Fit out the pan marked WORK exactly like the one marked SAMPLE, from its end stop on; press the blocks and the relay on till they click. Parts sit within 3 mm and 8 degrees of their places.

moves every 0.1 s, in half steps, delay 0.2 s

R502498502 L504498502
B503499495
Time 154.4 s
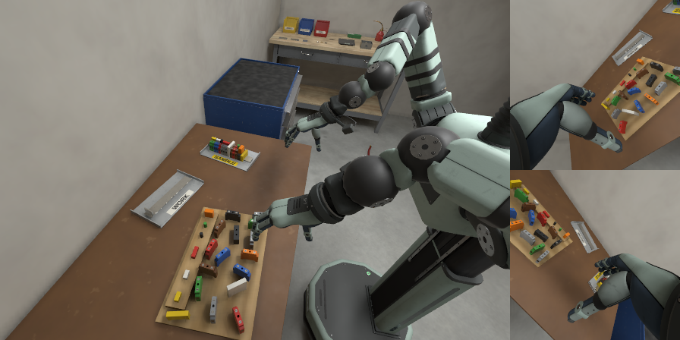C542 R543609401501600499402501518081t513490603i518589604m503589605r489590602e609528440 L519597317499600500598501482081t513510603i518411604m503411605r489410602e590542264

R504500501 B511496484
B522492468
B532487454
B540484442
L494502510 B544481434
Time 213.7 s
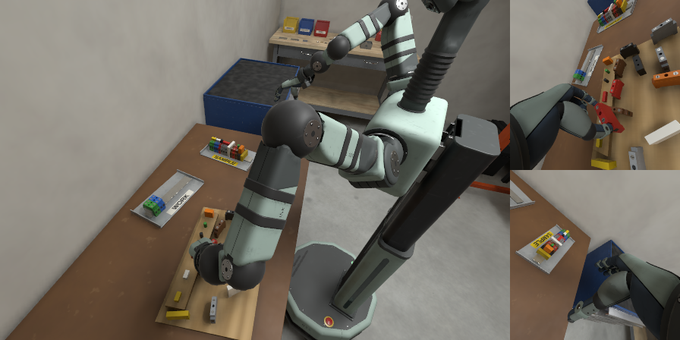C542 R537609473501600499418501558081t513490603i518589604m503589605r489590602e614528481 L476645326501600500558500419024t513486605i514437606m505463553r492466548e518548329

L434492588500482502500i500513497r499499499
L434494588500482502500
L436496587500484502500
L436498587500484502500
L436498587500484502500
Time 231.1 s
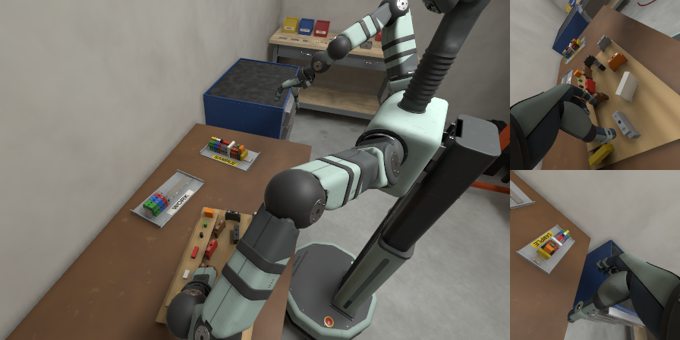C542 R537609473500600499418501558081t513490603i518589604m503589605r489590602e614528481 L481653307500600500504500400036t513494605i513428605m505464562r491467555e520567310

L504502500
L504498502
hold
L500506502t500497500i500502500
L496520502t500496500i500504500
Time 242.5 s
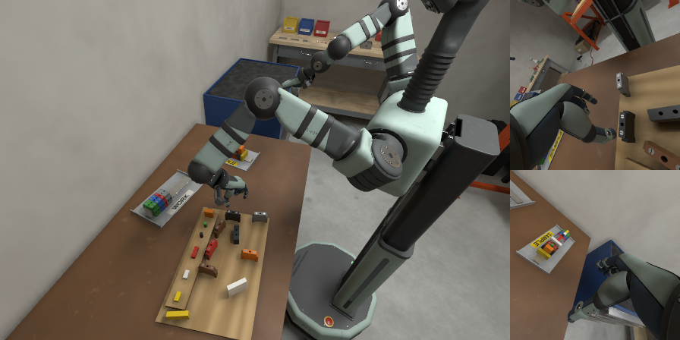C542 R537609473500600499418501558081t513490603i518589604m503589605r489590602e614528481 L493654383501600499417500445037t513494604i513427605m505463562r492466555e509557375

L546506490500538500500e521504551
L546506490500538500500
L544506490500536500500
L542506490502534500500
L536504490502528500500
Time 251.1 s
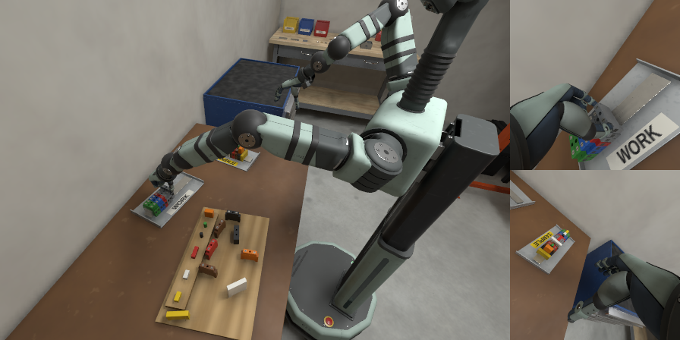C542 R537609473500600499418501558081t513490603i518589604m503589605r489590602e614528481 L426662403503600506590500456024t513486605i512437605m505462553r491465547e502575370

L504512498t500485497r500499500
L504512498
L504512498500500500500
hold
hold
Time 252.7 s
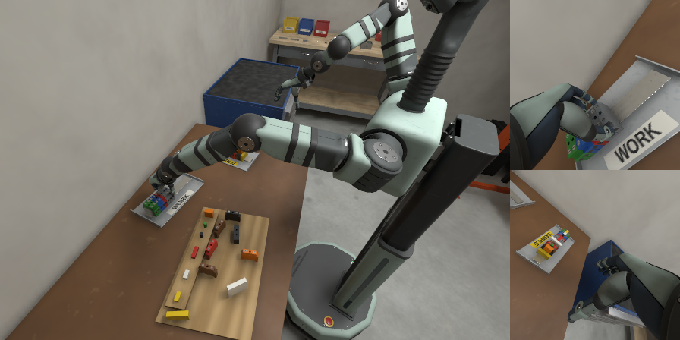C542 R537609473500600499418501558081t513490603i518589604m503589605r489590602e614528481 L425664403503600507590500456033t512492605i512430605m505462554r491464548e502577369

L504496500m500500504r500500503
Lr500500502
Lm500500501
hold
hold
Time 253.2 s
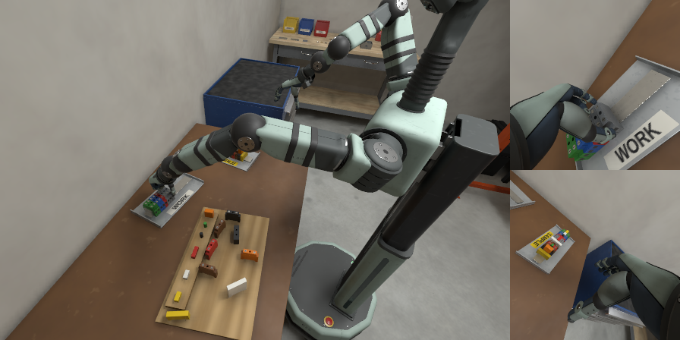C542 R537609473500600499418501558081t513490603i518589604m503589605r489590602e614528481 L426664403503600507590500456036t512494605i512427605m505464562r492466555e502576369

L504474500t500503500i500497500
L510454493500498500500t500505500i500495500
L528452470500492500500
L549462445498484500500
L562474427498476500500
L568486418498474500500
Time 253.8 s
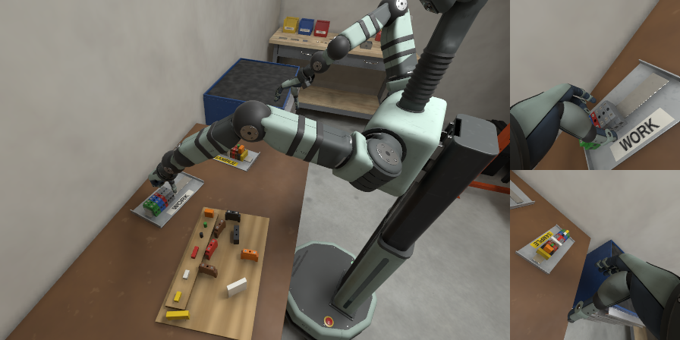C542 R537609473500600499418501558081t513490603i518589604m503589605r489590602e614528481 L429656398503600507591500460043t512498605i512423605m505464562r492466555e504568367

L572492414498474500500
L572494414496474500500
L572494416496474498500
L572494416498474498500
L574496414498474500500
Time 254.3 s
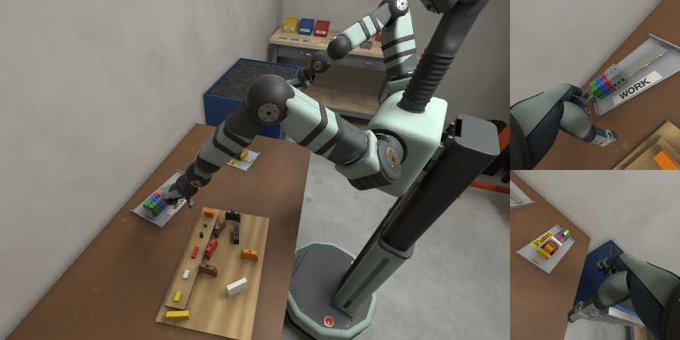C542 R537609473500600499418501558081t513490603i518589604m503589605r489590602e614528481 L447653376501600505598500482044t513499605i512423605m505464562r492466555e511550357

L574498414496474500500
L572500416496474500500
L570500416498474498500
L570502416498474498500
L572504416496474498500
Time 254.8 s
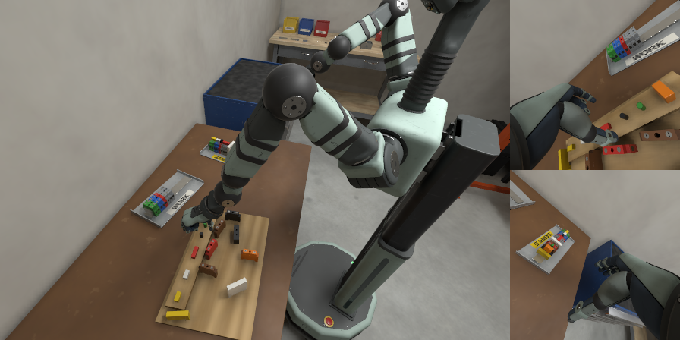C542 R537609473500600499418501558081t513490603i518589604m503589605r489590602e614528481 L466653353500600503600500507044t513499605i512423605m505464562r492466555e517541347

L572506414496474500500
L572506414496474500500
L572506416498474498500e507500478
L568504420498474498500e501502490
L555504435498480500500e494506500
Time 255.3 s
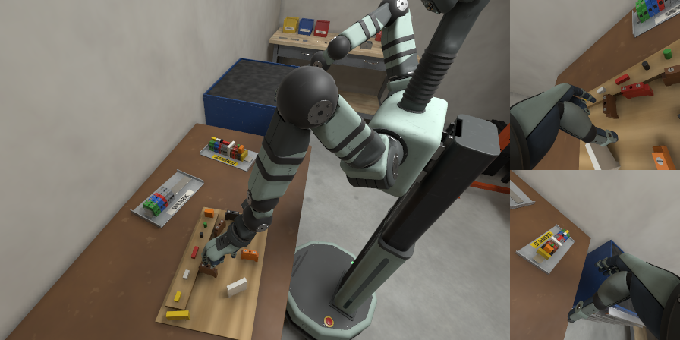C542 R537609473500600499418501558081t513490603i518589604m503589605r489590602e614528481 L485655330500600501595500531044t513499605i512423605m505464562r492466555e523538337

L540504456498486500500e490508507
L521500477e492506508
L510498491e496502504
Le498500502
hold
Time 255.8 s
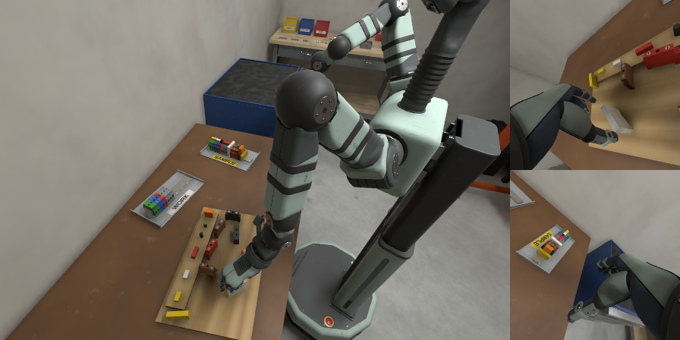C542 R537609473500600499418501558081t513490603i518589604m503589605r489590602e614528481 L495656317501600500590499544044t513499605i512423605m505464562r492466555e522539336

hold
hold
L500498500
hold
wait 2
L504514504500498500500
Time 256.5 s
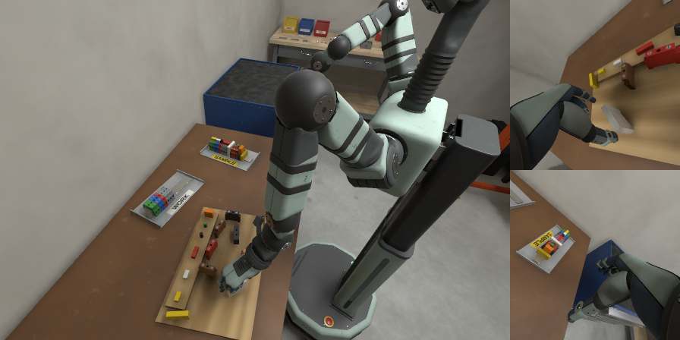C542 R537609473500600499418501558081t513490603i518589604m503589605r489590602e614528481 L495656317501600500590499544044t513499605i512423605m505464562r492466555e522539336

L506528506
L504532504500498500500
L504526502
L504514500
hold
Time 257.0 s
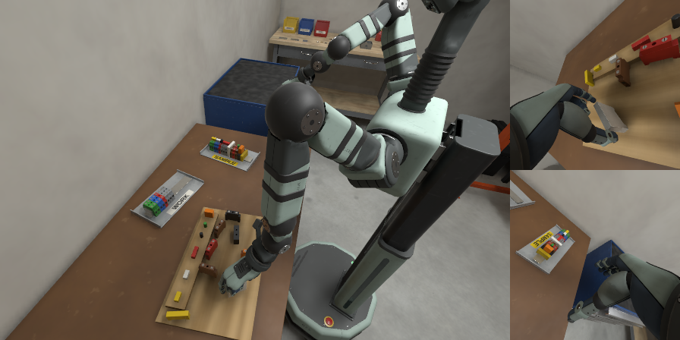C542 R537609473500600499418501558081t513490603i518589604m503589605r489590602e614528481 L496662318501600500589499545044t513499605i512423605m505464562r492466555e518544335

hold
hold
Lt500499500i500503500
L502500500t500495500i500506500
Li500506500
Lt500496500i500506500
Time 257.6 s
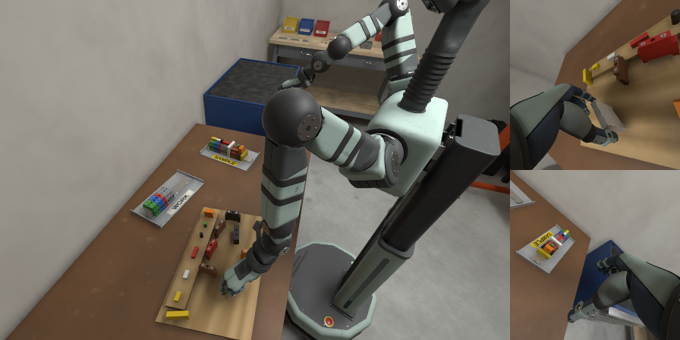C542 R537609473500600499418501558081t513490603i518589604m503589605r489590602e614528481 L496663317501600500589499545043t513499605i512423605m505464562r492466555e517546334

Lt500496500i500506500
Li500506500
Lt500498500i500504500
Lt501491500i501510500m500500498r500500498
Lt501484499i502515498m500500497
Lt501482499i502517498r500500497
L502494502t501481498i502518497m500500497
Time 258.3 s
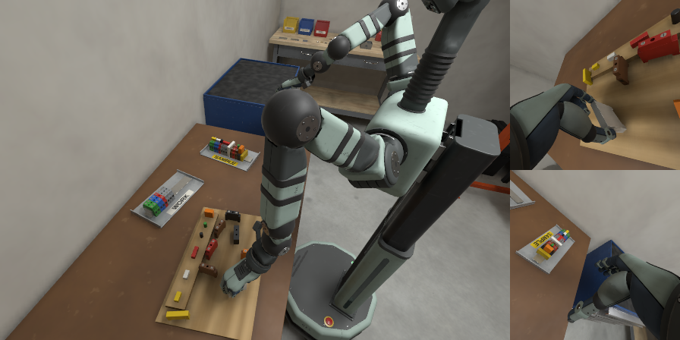C542 R537609473500600499418501558081t513490603i518589604m503589605r489590602e614528481 L496663317501600500589499545034t513495605i512432605m505464562r492466555e517546334

L502476502r500500498
L500456504t501481498m500500497r500500498
L489442521500506502500i501518497r500500498
L474438541500512500500
L457448560500518500500m500500498r500499498
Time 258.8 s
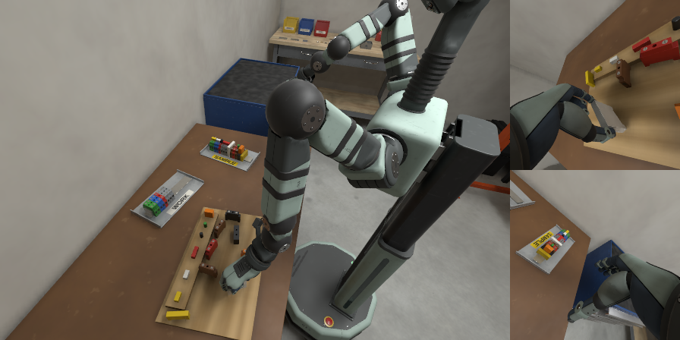C542 R537609473500600499418501558081t513490603i518589604m503589605r489590602e614528481 L495658318501600500589499545033t513493605i513432605m505464557r492466551e520541337

L446462575500522500500
L440468581500524500500
L440470583500524500500m500499498r500499498
L440470581500524500500
L440470583500526500500
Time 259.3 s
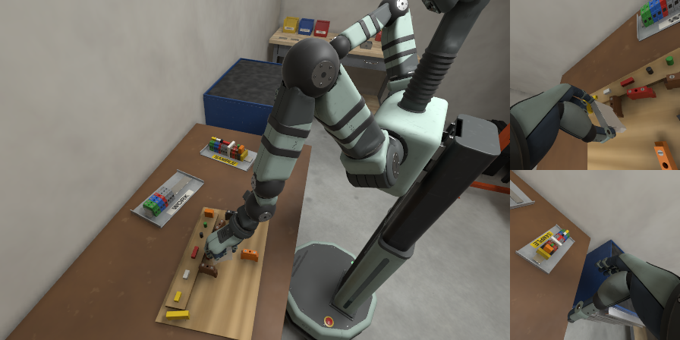C542 R537609473500600499418501558081t513490603i518589604m503589605r489590602e614528481 L483646334501600500596499529033t513493605i513432605m505464554r492465549e525532353

L442474583500526500500
L440478585500524502500
L438482585500524502500
L440486583502526500500
L440490583502526500500
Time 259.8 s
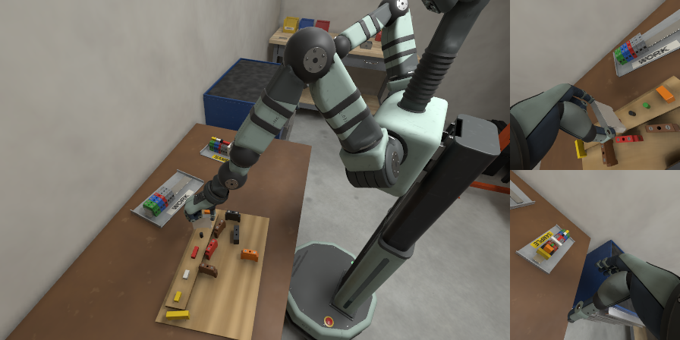C542 R537609473500600499418501558081t513490603i518589604m503589605r489590602e614528481 L466639357501600499600499506033t513493605i513432605m505463553r492464547e526532365

L440492583500524500500
L440496585500526500500
L438500585500526502500
L438502583500524502500
L440504583500526502500
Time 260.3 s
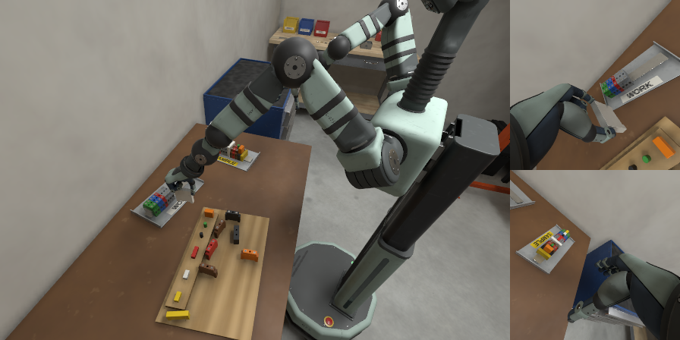C542 R537609473500600499418501558081t513490603i518589604m503589605r489590602e614528481 L451637377501600499599499485033t513493605i513432605m505463553r492464547e521538372

L442506583500526500500
L446510577500526500500
L457530560502520502500
L472550540502510502500
L487562521
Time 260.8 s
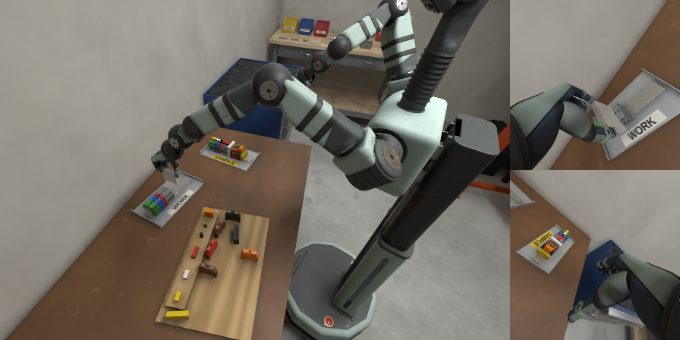C542 R537609473500600499418501558081t513490603i518589604m503589605r489590602e614528481 L432639402501600498591498459033t513493605i513432605m505463553r492464547e512553378

L498564506
L504558500500500502500
L504546500
L504524500
L504506500
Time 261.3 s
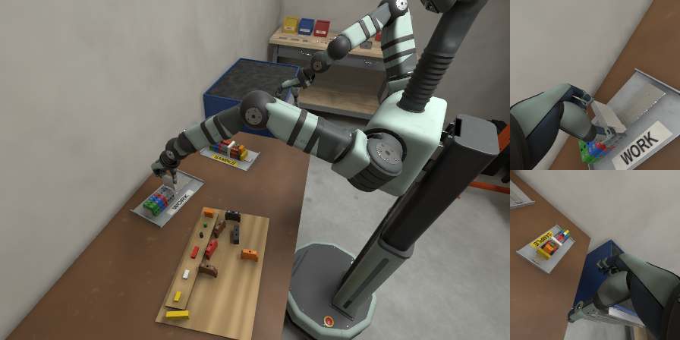C542 R537609473500600499418501558081t513490603i518589604m503589605r489590602e614528481 L428654408501600499589499455033t513493605i513432605m505463553r492464547e507568380

hold
hold
hold
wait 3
L500504494502502498500
L495510486
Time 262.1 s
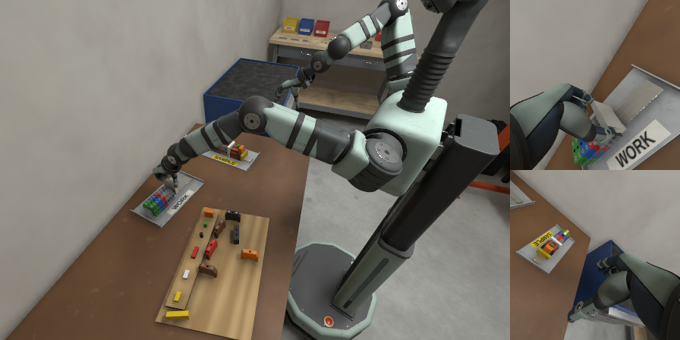C542 R537609473500600499418501558081t513490603i518589604m503589605r489590602e614528481 L428659408500600499589499455033t513493605i513432605m505463553r492464547e506571380

L495512486502502498500
L500510492
L504510496
L504510498
L504510498
